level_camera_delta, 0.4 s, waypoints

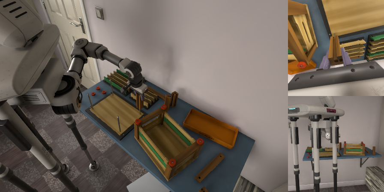R -19 704 707, 14 98 15, -75 1 66, 31. Base. Camera 873, 0 70 71, 100 -1 0

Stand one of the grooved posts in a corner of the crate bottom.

R500557500500500500469 B500500500
